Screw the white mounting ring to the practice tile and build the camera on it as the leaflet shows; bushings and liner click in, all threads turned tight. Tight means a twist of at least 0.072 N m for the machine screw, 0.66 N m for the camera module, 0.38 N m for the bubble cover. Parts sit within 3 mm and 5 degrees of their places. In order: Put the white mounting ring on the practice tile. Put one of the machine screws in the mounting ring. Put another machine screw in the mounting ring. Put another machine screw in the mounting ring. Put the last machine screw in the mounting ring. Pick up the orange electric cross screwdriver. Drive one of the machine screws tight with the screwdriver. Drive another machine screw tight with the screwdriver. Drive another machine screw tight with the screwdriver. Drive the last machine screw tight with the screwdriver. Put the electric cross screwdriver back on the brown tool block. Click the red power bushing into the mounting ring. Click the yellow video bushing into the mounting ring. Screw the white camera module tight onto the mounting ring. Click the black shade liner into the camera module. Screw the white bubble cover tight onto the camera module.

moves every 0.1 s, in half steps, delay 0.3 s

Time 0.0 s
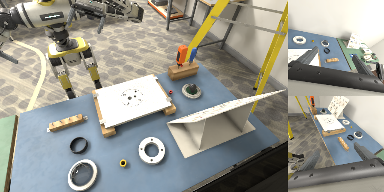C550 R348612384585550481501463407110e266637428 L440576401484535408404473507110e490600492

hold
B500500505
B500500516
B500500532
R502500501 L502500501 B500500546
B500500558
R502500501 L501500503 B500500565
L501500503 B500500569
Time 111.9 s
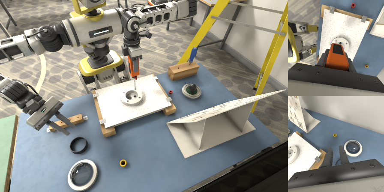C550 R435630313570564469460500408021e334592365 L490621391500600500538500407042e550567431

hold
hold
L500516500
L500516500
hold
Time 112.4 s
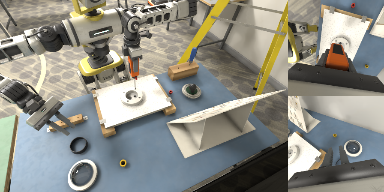C550 R435630313570564469460500408021e334592365 L490621391500600500538500407042e550568431

hold
hold
L500516500
hold
hold
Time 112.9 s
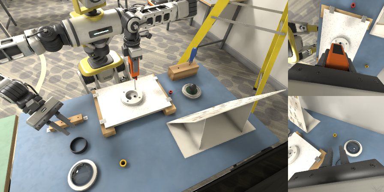C550 R435630313570564469460500408021e334592365 L490621391500600500538500407042e550568430

hold
hold
L502516501
hold
hold
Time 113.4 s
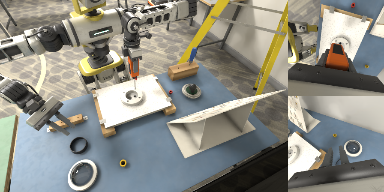C550 R435630313570564469460500408021e334592365 L490621391500600500538500407042e550568430

L500516500
hold
hold
hold
hold
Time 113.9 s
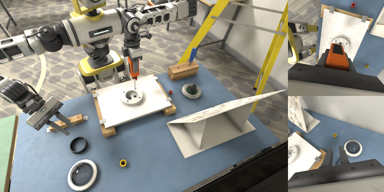C550 R435630313570564469460500408021e334592365 L490622391500600500538500407042e550568430

L502516501
hold
hold
hold
hold
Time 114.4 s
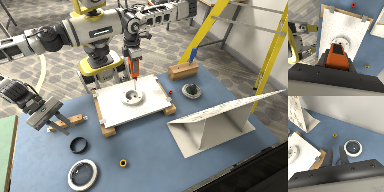C550 R435630313570564469460500408021e334592365 L490622391500600500538500408042e550568430

hold
hold
hold
L501516498
hold
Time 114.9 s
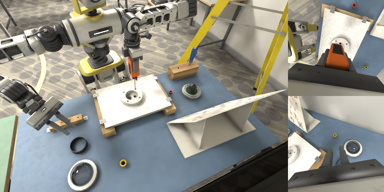C550 R435630313570564469460499408021e334592365 L490622391500600500540500408042e550568431

hold
hold
L500504500500502500500
L498494499
L498486499500500500500
L500480500
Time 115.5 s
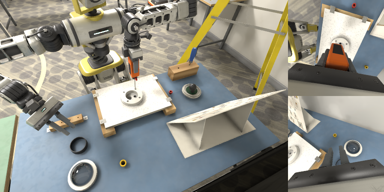C550 R435630313570564469460500408021e334592365 L490622391500600500540500408042e550568430

L499472502500502500500
L505478504
L519474511
L532464522
L550460538e528494563
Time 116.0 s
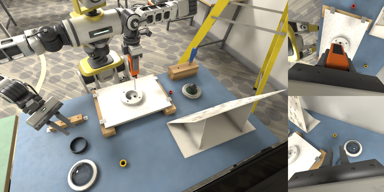C550 R435630313570564469460500408021e334592365 L490618391500600501539500408042e550567431

L568464548e536502583
L577472556e536512594
L581482559
L582492560
L584498561500502500500
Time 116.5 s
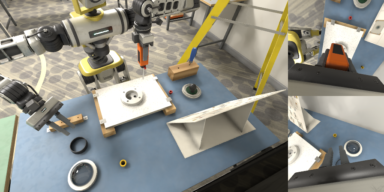C550 R435630313570564469460500408021e334592365 L503609400500600500539500408042e555566444

L586504561
L585508559
L583512558
L583518558
L582524560
